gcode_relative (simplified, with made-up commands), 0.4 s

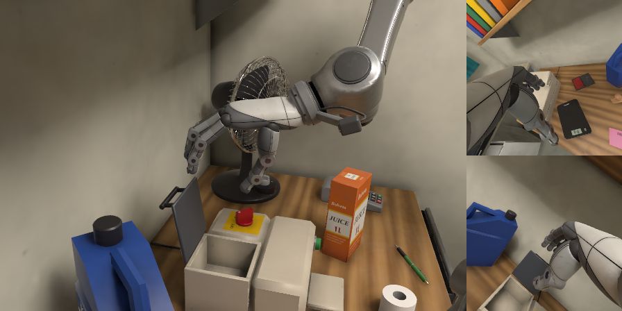R 590 -504 241, 37 -19 -91, 80 -43 41, 70, tips 12 8 134, 25 94 135, 6 94 135, -11 95 131. L 649 -64 397, 0 0 -100, -100 0 0, 104, tips 9 10 133, 25 -112 135, 6 -113 135, -11 -113 131. Camera 844 -12 507, -45 -80 -39, -88 48 2

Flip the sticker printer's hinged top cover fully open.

T1 G91 G1 X-4.4 Y3.7 Z1.1 A0.0 B0.0 C0.0 S70.2
T2 G91 G1 X0.4 Y-0.4 Z-0.2
